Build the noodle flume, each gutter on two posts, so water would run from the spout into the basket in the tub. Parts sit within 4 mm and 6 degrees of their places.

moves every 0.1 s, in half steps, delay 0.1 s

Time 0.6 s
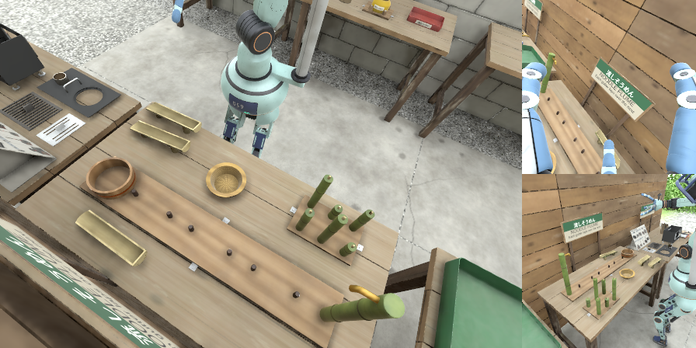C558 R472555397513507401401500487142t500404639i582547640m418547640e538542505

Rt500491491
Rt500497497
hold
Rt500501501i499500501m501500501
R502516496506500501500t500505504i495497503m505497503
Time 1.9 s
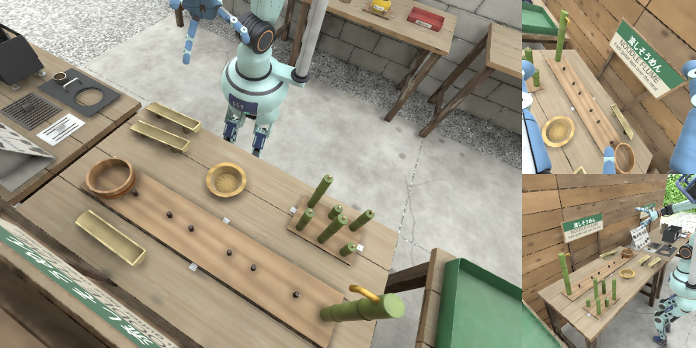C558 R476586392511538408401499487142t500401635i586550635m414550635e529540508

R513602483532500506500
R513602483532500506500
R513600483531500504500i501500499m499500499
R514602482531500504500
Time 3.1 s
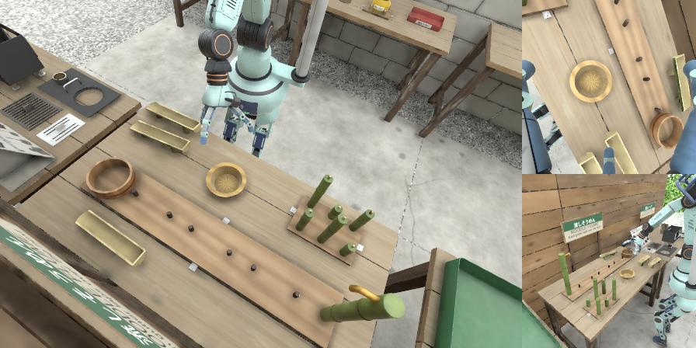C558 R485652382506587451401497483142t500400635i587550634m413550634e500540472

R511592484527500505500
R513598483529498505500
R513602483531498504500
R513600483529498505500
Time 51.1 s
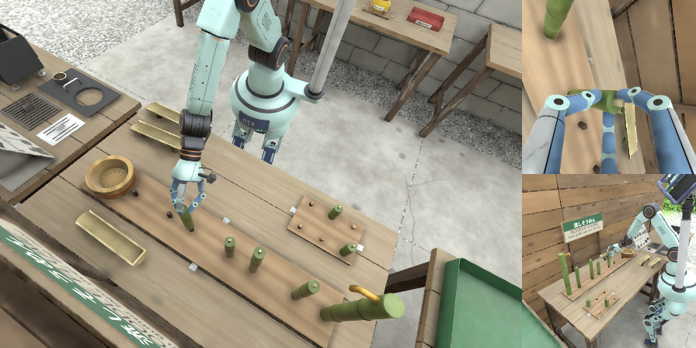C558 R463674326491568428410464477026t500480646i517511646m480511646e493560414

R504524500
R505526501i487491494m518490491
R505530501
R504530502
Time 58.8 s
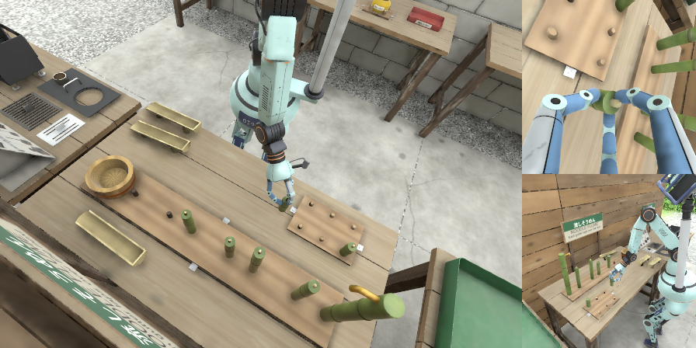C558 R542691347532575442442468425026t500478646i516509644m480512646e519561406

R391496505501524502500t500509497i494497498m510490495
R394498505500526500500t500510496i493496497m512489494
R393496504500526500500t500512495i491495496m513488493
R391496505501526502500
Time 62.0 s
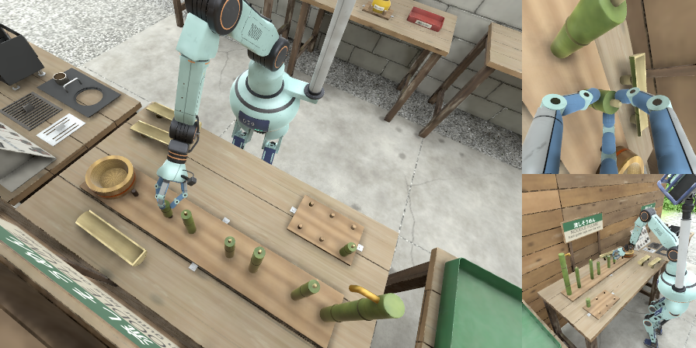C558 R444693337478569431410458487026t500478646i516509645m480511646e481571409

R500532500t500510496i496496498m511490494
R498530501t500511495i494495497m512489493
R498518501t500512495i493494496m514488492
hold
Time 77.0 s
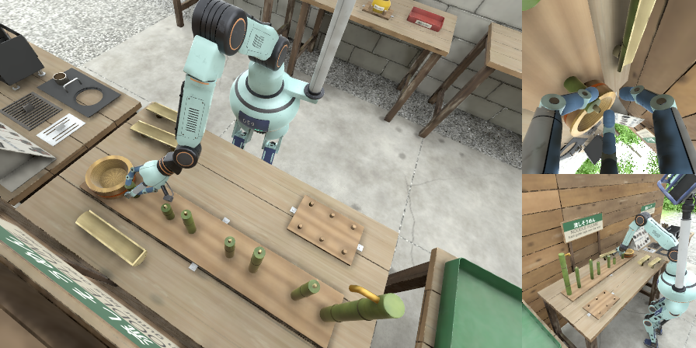C558 R415691347424561477441420485034t500475647i522512647m479512647e485578400

R496500489531460512500
R494500490529460513500
R495502491529462513500
R496502489530462515500
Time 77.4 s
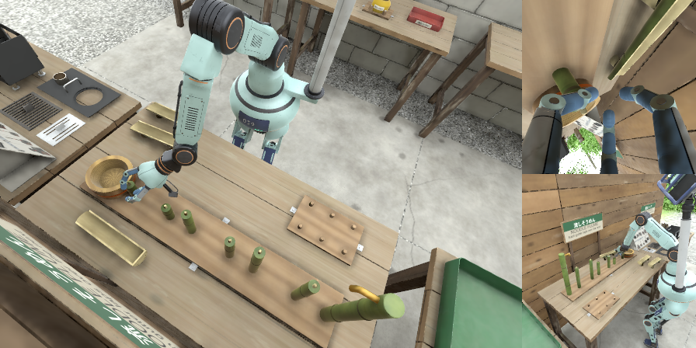C558 R414691345426559468459423452034t500475647i522513647m479512647e483578401

R496502489531462516500
R494502490528462516500
R494502490528462516500
R497502490529460518500
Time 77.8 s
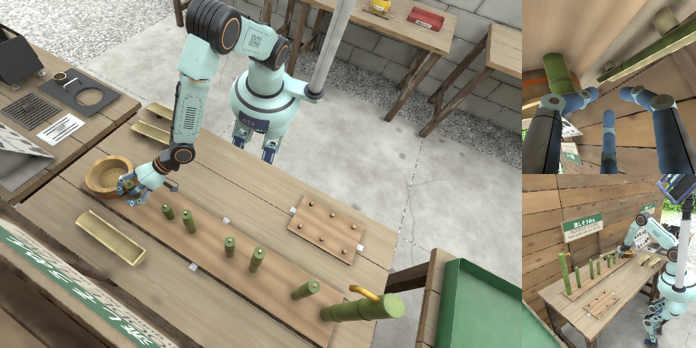C558 R413691342429559460485433427034t500475647i522513647m479512647e481579402

R496502489529460518500
R494504490527462519500
R494504490527462519500
R496504489528462520500
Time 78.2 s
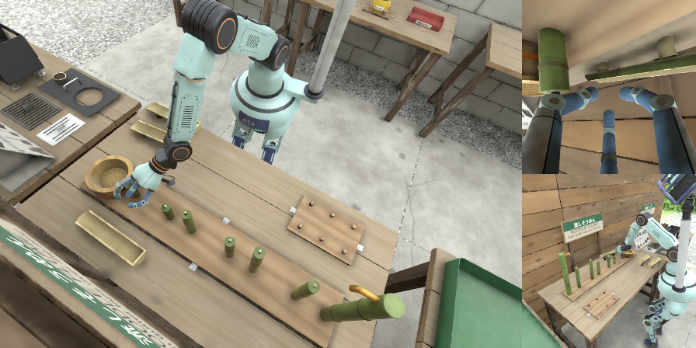C558 R412692340433559454513448415034t500475647i522513647m479512647e479579403

R496504489527462521500
R494504490525462522500
R494504490527462521500
R496504489527462521500
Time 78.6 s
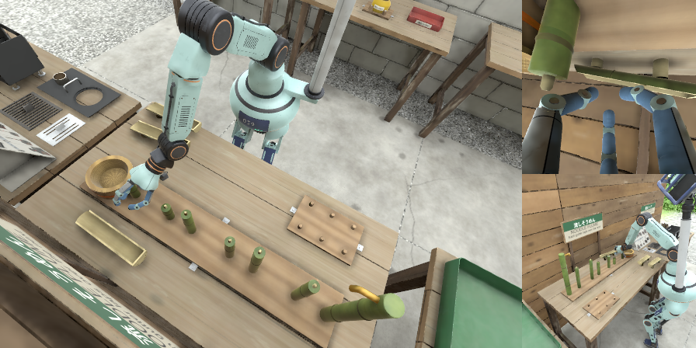C558 R411693337438558447545471415034t500475647i522513647m479512647e476580403

R496506489525462522500
R494506490524462525500
R494506490524462525500
R496506489524462525500
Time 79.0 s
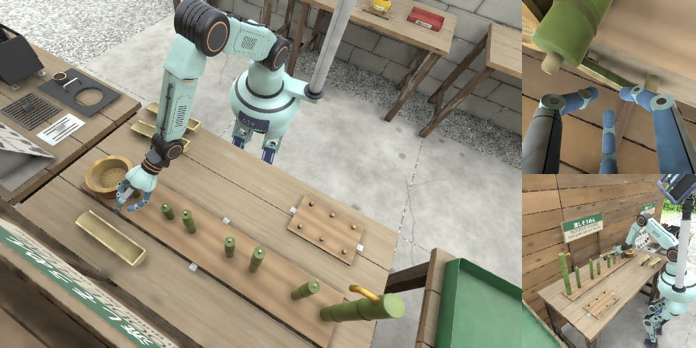C558 R410694334444559441573500431034t500475647i522513647m479512647e474582404

R496506489523464523500
R494506490524464525500
R494506490523462526500
R496506489523462526500
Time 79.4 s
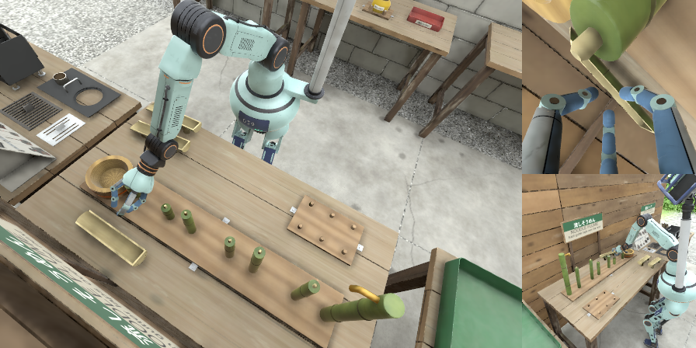C558 R409696331450560437586526457034t500475647i522513647m479512647e471584404

R496506489521464527500
R496508489521464527500
R494508490521462527500
R494506490522462529500
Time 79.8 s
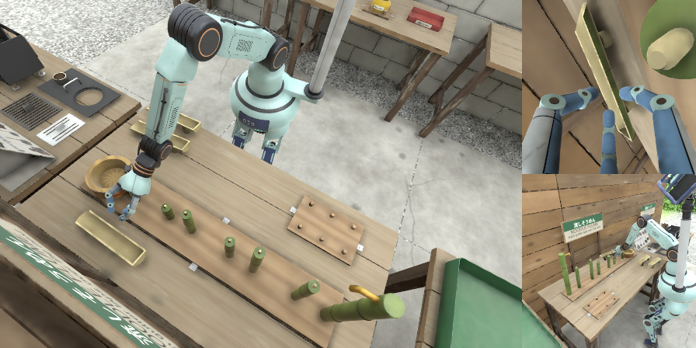C558 R408697329456561434586549488034t500475647i522513647m479512647e469586404

R494506490520464530500
R497506490519464528500
R496506489519464528500
R496506489519466528500
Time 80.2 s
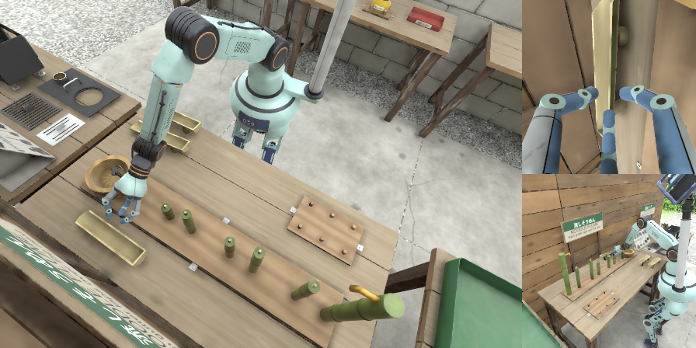C558 R408699326461562432572566519034t500475647i522513647m479512647e467588405

R497504495510478517500
R500502500503492505500
hold
R500500500
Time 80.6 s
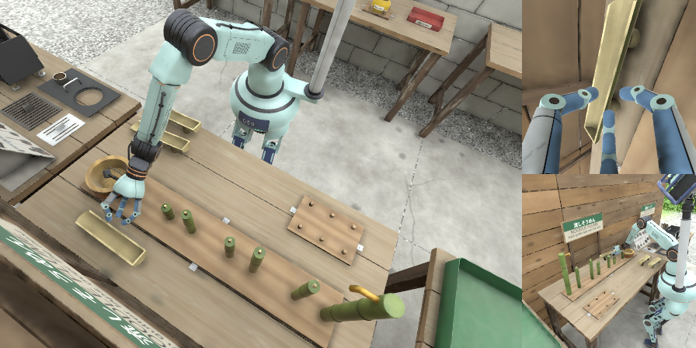C558 R407699325464563431561572533034t500475647i522513647m479512647e466590405

R499500498501498502500
R497502495507486512500
R496504493513474522500
R496504493513474522500
R499504494509480515500
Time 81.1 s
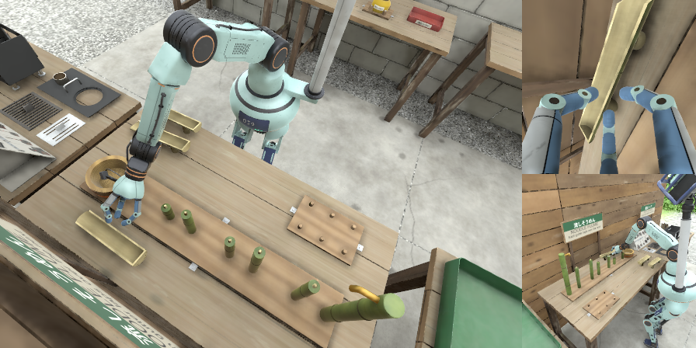C558 R407700324465563431551575542034t500475647i522513647m479512647e465591405

R500502496505490509500
hold
hold
hold
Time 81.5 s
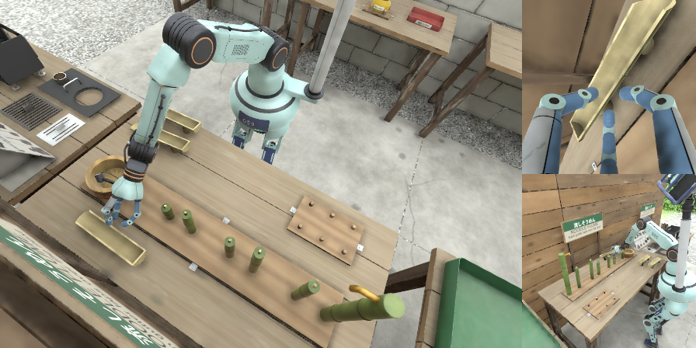C558 R407700323467564430541576550034t500475647i522513647m479512647e465592404

R501512490
R499524479500498500500
R497532476
R496532477500498500500t500505500i496498500m505497500
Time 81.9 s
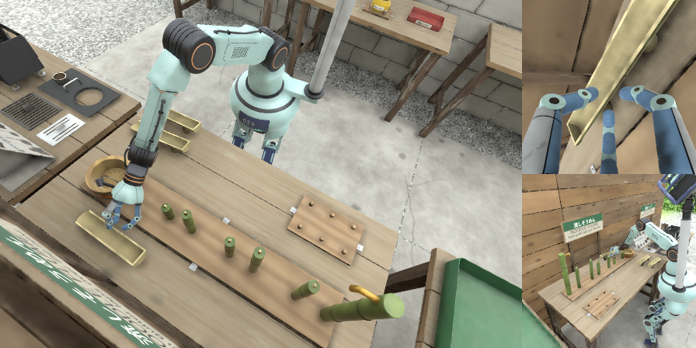C558 R406704320467564430541576550034t500475647i522513647m479512647e464595403

R496532481
R496526486t500505500i496498500m505497500
R498514492t500505500i496497500m505497500
R499504498t500505500i496497500m505497500
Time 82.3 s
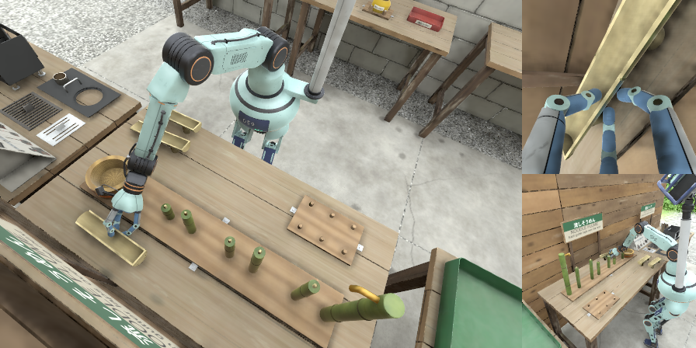C558 R406710317468564430540576551023t500480647i518510647m483509647e463602401

Rt500505500i496497500m505497500
Rt500505500i495498500m505497500
Rt500505500i495498500m505497500
Rt500503500i495497500m505497500
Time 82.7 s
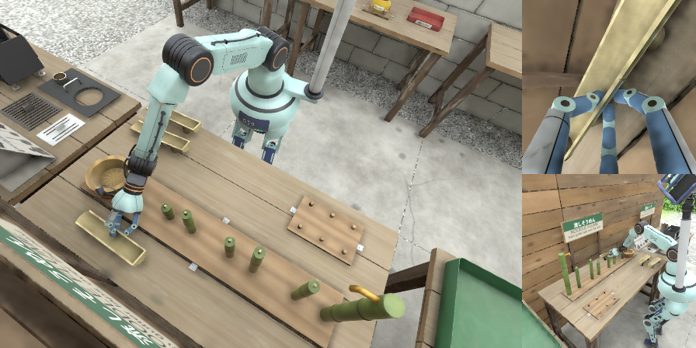C558 R406710317468564430540576551011t500486647i513507647m489506647e463603400

Rt500500499i495497500
Ri495497500m501499499
Ri495497500
Rt500505498i495497497m506496496
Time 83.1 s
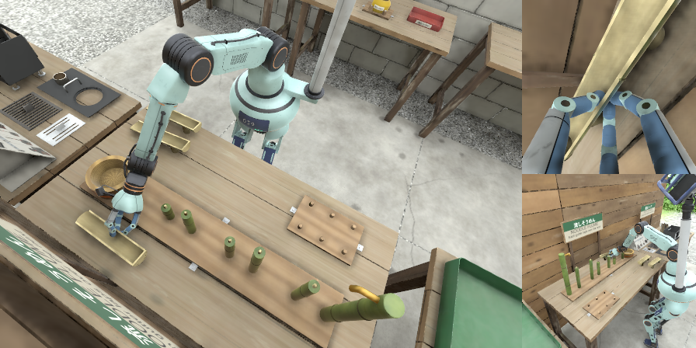C558 R406710317468564430540576551006t500486647i508505647m492505648e463603400

Rt500513494i486491489m517490489
Rt500520489i477486481m525485481
R500496500t500522487i475485478m527484478
R501478502
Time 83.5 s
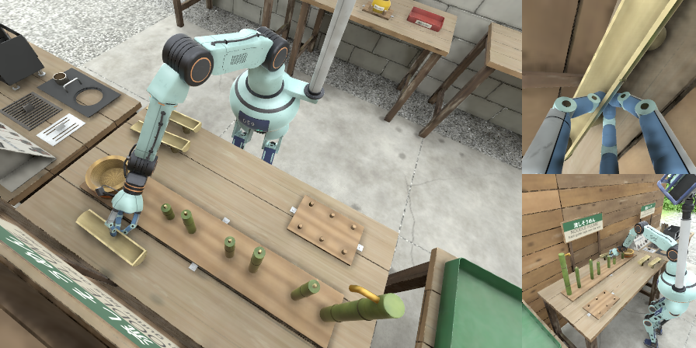C558 R406710317468564430540576551000t500488646i505504646m495504646e463603400

R505458504
R517444520
R531438535
R539434546502498499500
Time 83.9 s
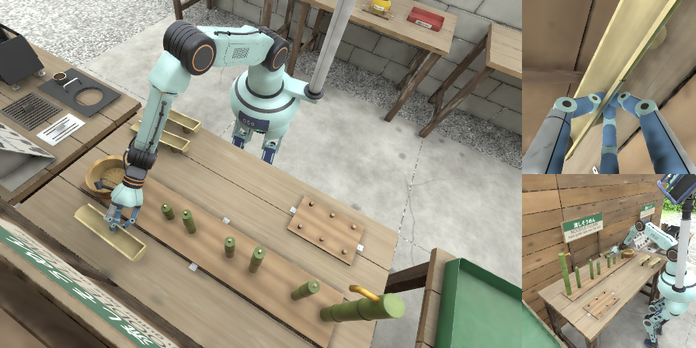C558 R408701320468564430540576551000t500489646i505504646m495504645e465595402

R544434550
R548434553i476485479
R549438555502498499500
R550446556
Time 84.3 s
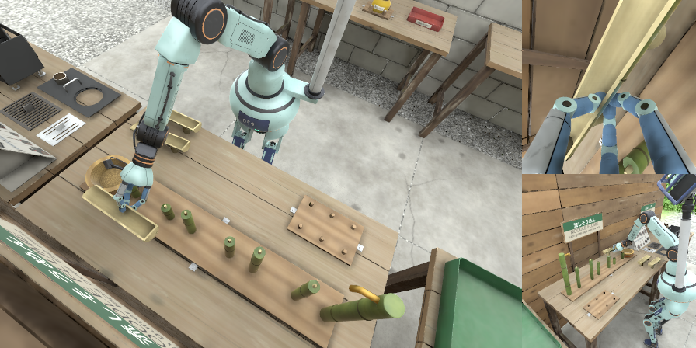C558 R416688329468564430540576551000t500489646i505504646m495504645e472577409

R548458557502498499500
R540476548
R529492534
R516500519502500499500
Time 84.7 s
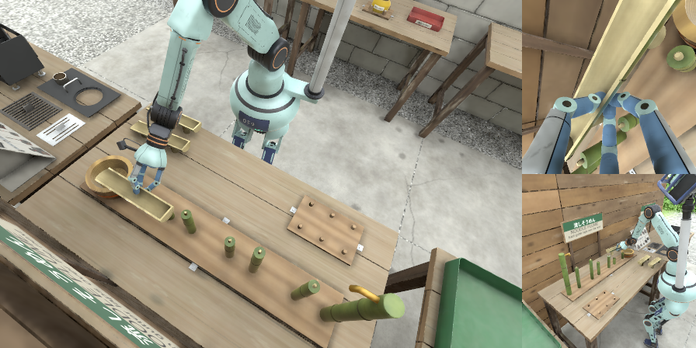C558 R427679342469565430540575553000t500489646i505504646m495504645e479565417

hold
hold
hold
R508504514499498498500
R518508526498498497500
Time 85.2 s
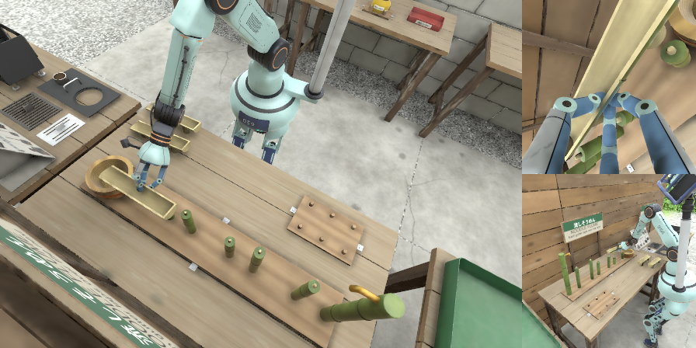C558 R428679343469565431540575553000t500489646i505504646m495504645e480563418

R517514525498498497500
R512520516
R504524507499500498500
R501524502
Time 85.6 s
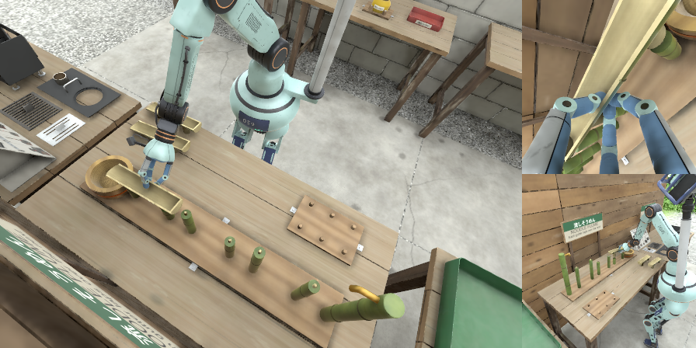C558 R431682348472565430541575553000t500489646i505504646m495504645e479564418

R500522500
R500520500
hold
R500502500
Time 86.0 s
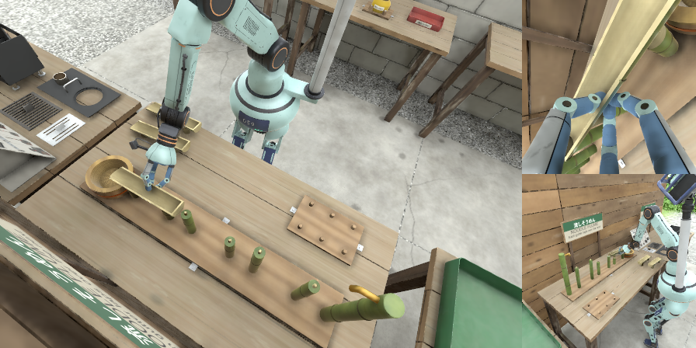C558 R432687348472565430541574552000t500489646i505504646m495504645e476567416

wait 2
R500502500t500511494i487492491m514492491
Rt500501500i499500500m501500500
Rt500498500i502501500m498501500
Rt500496500i503502500m497502500
Rt500490500i510506500m489506500
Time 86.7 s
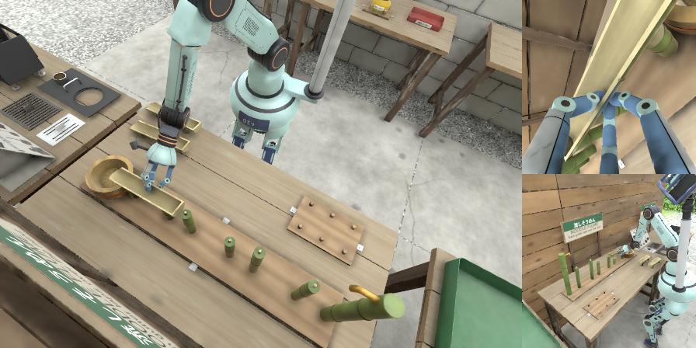C558 R432687348472565429541575552005t500486647i508505646m493505646e476567416

Rt500488499i511506500m488506500
Rt500493500
R500500500t500499500i506503501m494503501
hold
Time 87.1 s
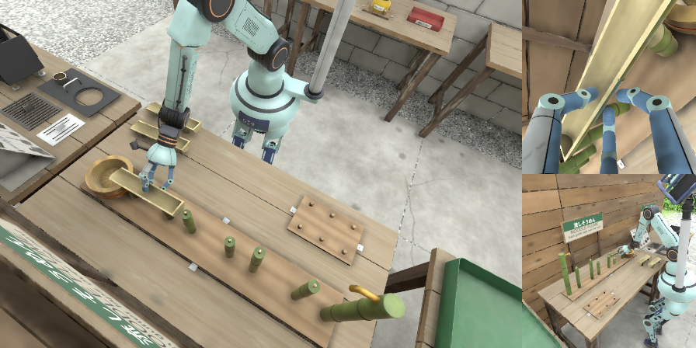C558 R432687348472565430541575552028t500475646i518510646m482510646e476567416

hold
Rt500501500
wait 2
R504478511
R507458526499502498500t500498500i502501500m498501500
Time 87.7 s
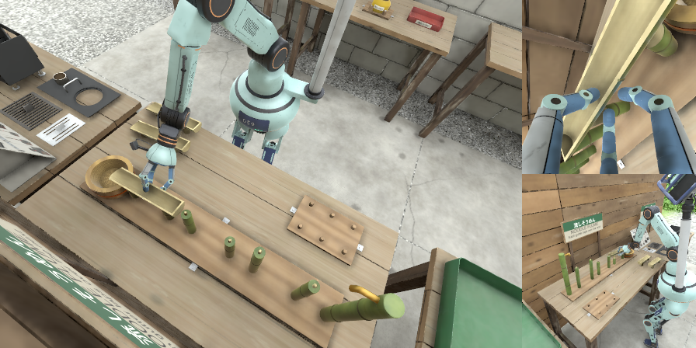C558 R432687349472565430541574552029t500477646i520511647m481511647e476567416

R504456542497510490500
R499468552491518482500
R492484556488526472500
R486496558487532466500
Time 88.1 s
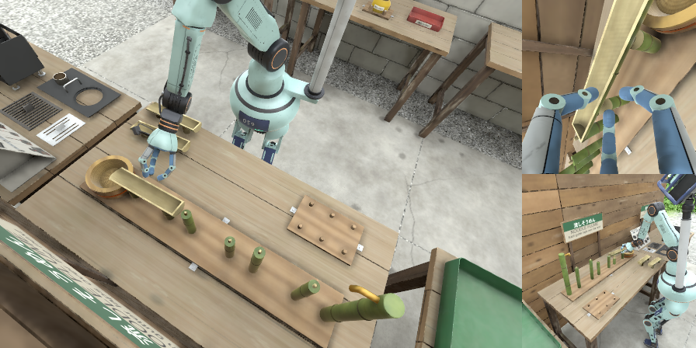C558 R432679358471565429553572544033t500475646i521512647m479512647e479560423

R485500560486534464500
R485500560484534465500
R484500559484534465500
R485500560486534464500
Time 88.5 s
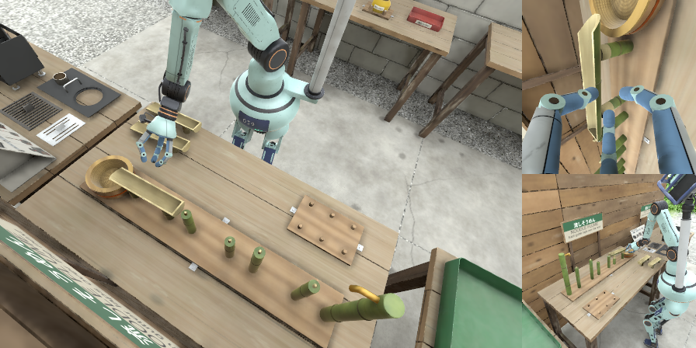C558 R429679371471565429579558520034t500475646i522512647m479512647e477558429

R487500559486534464500
R486500558484534465500
R487502559486534464500
R487502559486534464500
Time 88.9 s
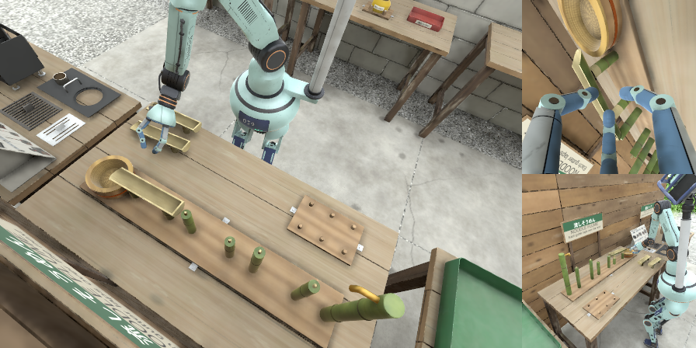C558 R425678384470564430594535492034t500475646i522512647m479512647e474557435

R486500558484532465500
R487500559484532465500
R485500560486534464500
R485500560486534464500
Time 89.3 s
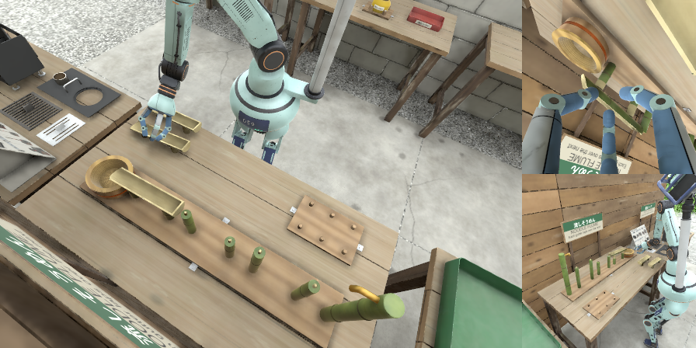C558 R422679397470564430594506466034t500475646i522512647m479512647e470556442

R484500559484534465500
R484500559483534464500
R487502559486534464500
R489504560486534464500
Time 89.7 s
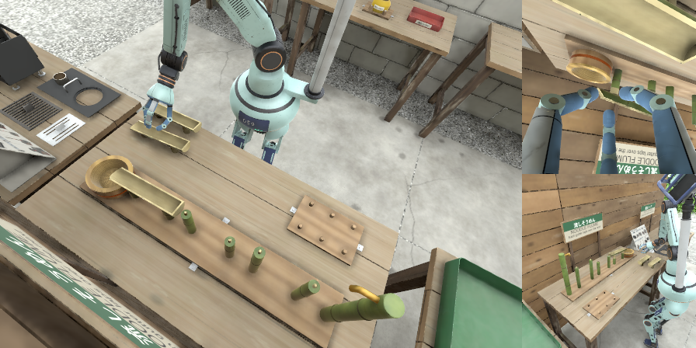C558 R419678408470564430582480447034t500475646i522512647m479512647e467556449

R491504559484534465500
R493506558484534465500
R496510559484534465500
R500512558484532465500
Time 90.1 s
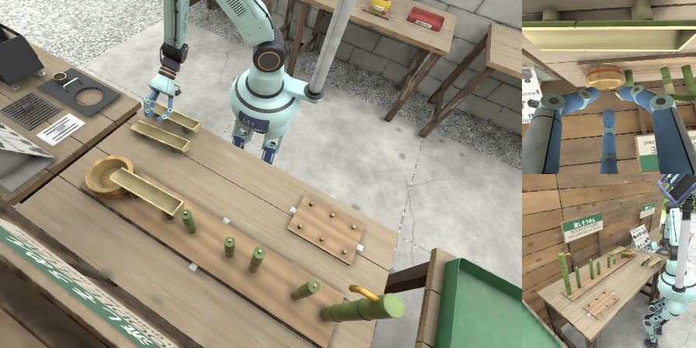C558 R417679422469564430557454432034t500475646i522512647m479512647e464557457

R505516560483534464500
R508520560483534464500
R515526561484534465500
R521530562484532465500
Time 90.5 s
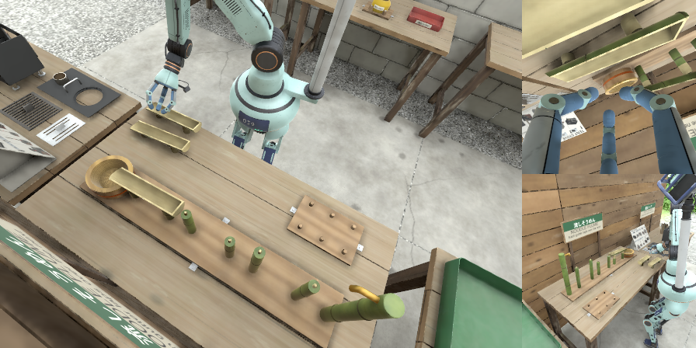C558 R418683436469564430520432429034t500475646i522512647m479512647e459560466

R530536561485532463500
R533540559486532464500
R537542557484532465500
R537542555485532467500
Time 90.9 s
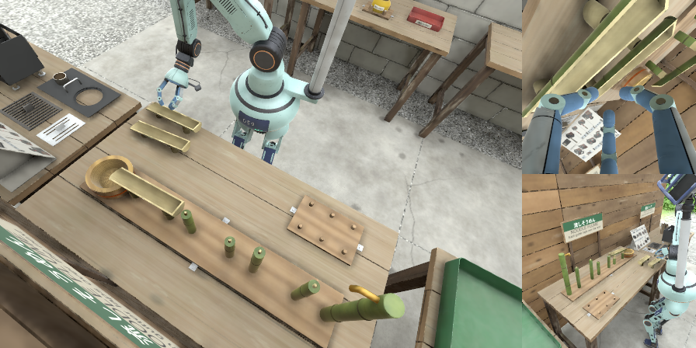C558 R424690448469564430488424436034t500475646i522512647m479512647e454565478

R529534545489526474500
R519522531491516482500
R509512515497508490500
R503504505
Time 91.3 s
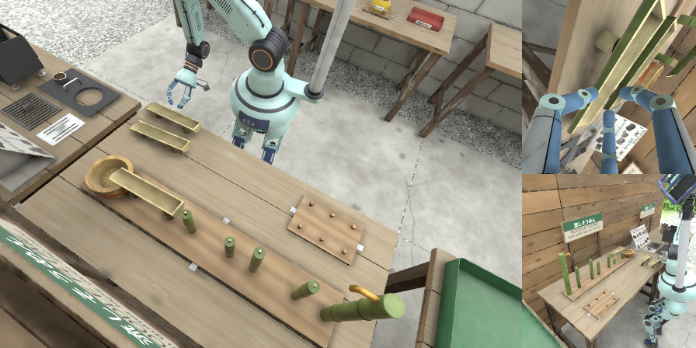C558 R430698458468563430460424449034t500475646i522512647m479512647e451572490

hold
hold
R494514490
R488528479500498500500
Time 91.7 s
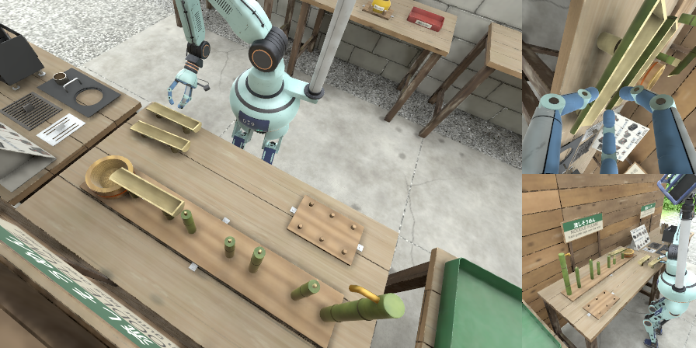C558 R430698458468564430459424449034t500475646i522512647m479512647e451572490

R488534477
R489534478t500505500i495497500m505497500
R493530481
R495526484t500505500i495497500m505497500
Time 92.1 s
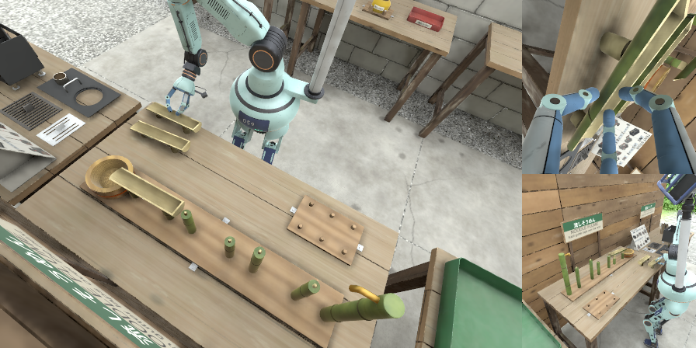C558 R428706453469564430460424449029t500478646i520511647m481511647e445578487

R498514492t500505500i495497499m505497499
Rt500505500i495497499m505497499
R500500500t500505500i495497500m505497500
Rt500505500i496498500
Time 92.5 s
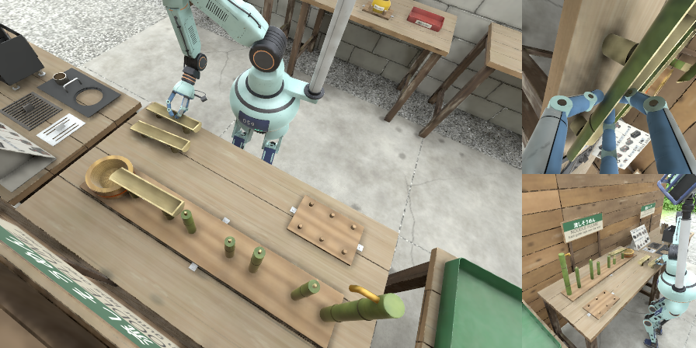C558 R427708452469564430460424449017t500483646i514508646m486508646e442582486

Rt500499500i496498500m504498500
Rt500498500i495497500m504497500
Rm504497500
Ri495497500m504497500
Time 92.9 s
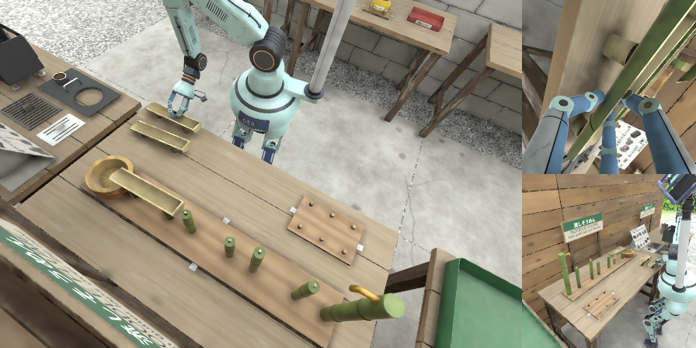C558 R427708452468564430460424449008t500484647i509505647m491505647e442582486

Ri495497500m505497500
Rt500509497i490494494m510494494
Rt500518492i480488485m520489485
Rt500524487i473484476m528485476
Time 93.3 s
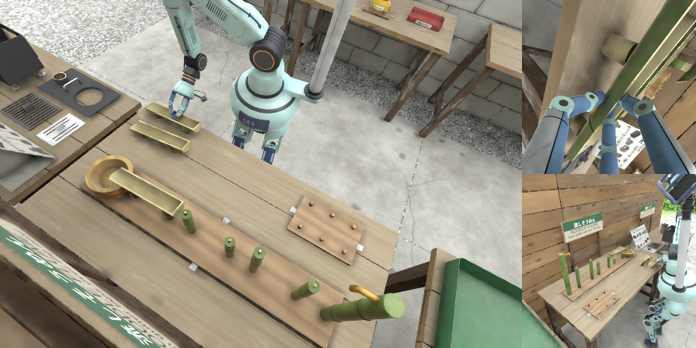C558 R427708452468564430460424449002t500486646i506503647m494503647e442582486

R500496500t500522487m527485477
R499478498t500522487
R499454494
R498432478
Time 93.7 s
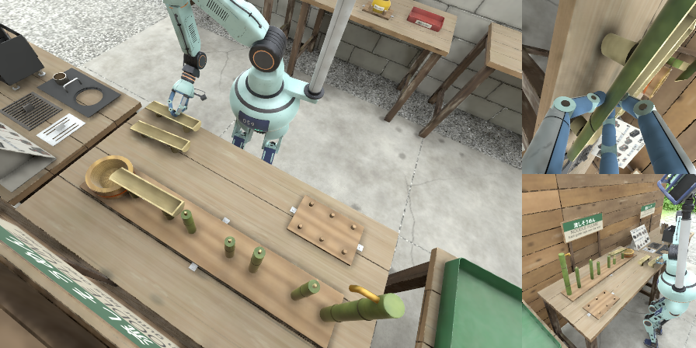C558 R427705452468564430460424449000t500487646i505503646m495503646e444580485

R494420459
R494416448
R492412444
R491410442
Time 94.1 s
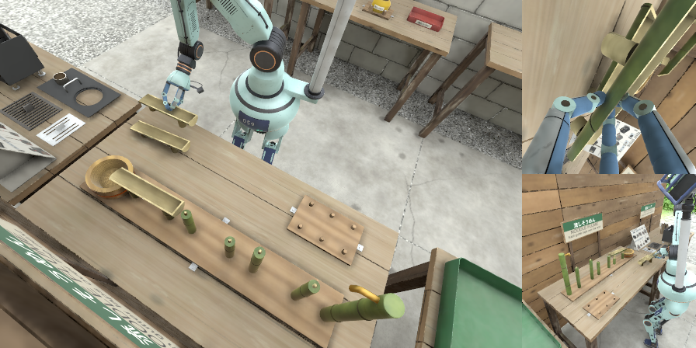C558 R426688443469564430460424448000t500487646i505503646m495503646e455564475

R491412442
R494414439
R498418434
R503426428
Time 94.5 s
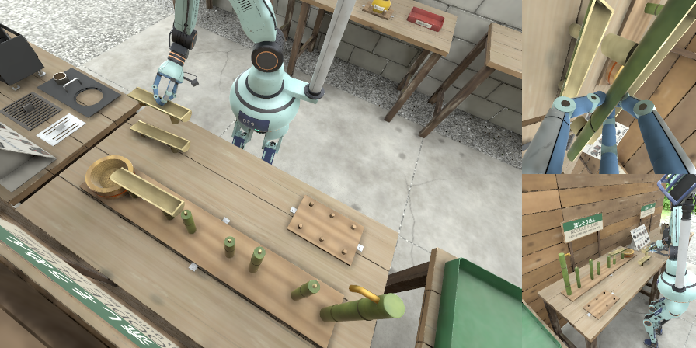C558 R425669429469565430460425448000t500487646i505503646m495503646e474550462

R509434422
R516444414500500500500
R521454410
R528464406
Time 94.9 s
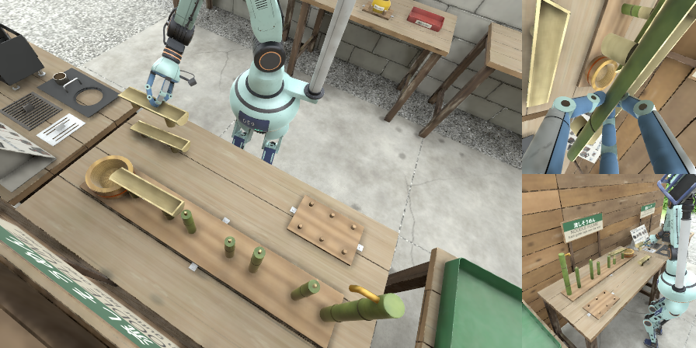C558 R428655411469565431459425448000t500487646i505503646m495503646e493542455

R531476404
R536486404
R540494404
R541498405500498500500
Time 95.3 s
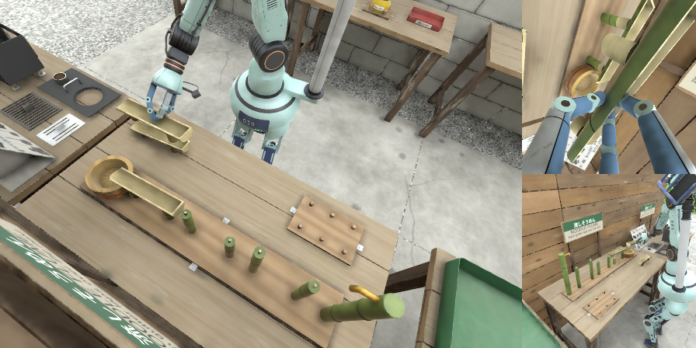C558 R435651390469565431459425448000t500487646i505503646m495503646e503540451

R541500405
R542500403
R543500404
R542502407
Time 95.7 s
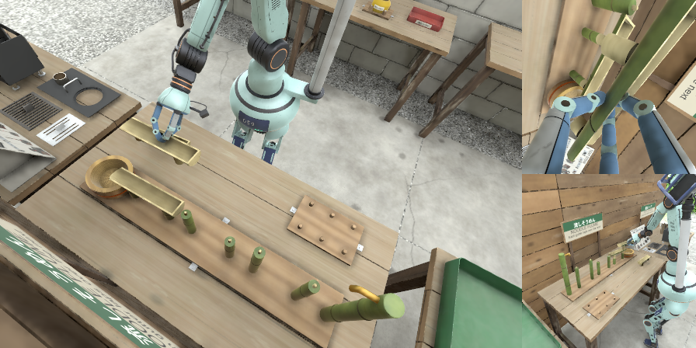C558 R444651369469565431460425447000t500487646i505503646m495503646e505541447

R541504413
R542504421
R542504430499498498500
R539504437
